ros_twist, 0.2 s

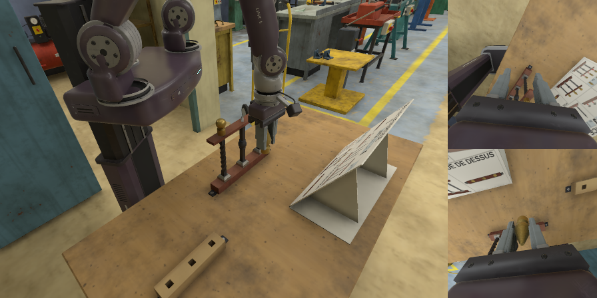R 386 -93 231, 2 -1 -100, -54 -84 0, 29. L 330 282 314, 0 -1 -100, 98 -18 0, 48. Base. Camera 418 -660 629, -21 77 -60, 97 23 -5

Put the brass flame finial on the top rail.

right_twist: {linear: {x: -0.119, y: 0.172, z: 0.113}, angular: {x: 0.02, y: -0.01, z: 1.40}}
right_gripper: {position: 0.000}
left_twist: {linear: {x: 0.000, y: 0.002, z: -0.001}, angular: {x: 0.00, y: 0.00, z: 0.00}}
left_gripper: {position: 0.048}
cmd_vel: {linear: {x: 0.000, y: 0.000}, angular: {z: 0.00}}
